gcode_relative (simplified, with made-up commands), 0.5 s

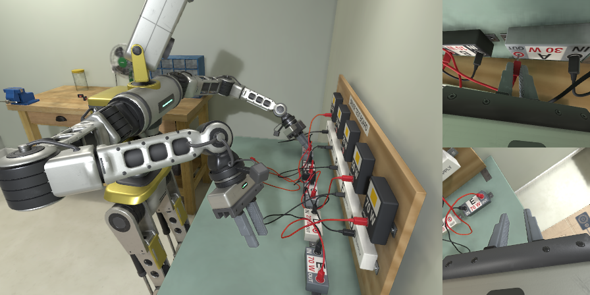R 452 -380 1083, 44 -17 -88, -36 -93 0, 27. L 595 397 917, 66 -31 -68, 42 91 0, 12. Base. Camera 491 -785 1474, -22 87 -44, 97 24 -3

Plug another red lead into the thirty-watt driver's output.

T2 G91 G1 X-0.1 Y0.1 Z-24.9 A0.0 B0.0 C0.0 S0.0
M100 (base) -0.3 0.1 0.0
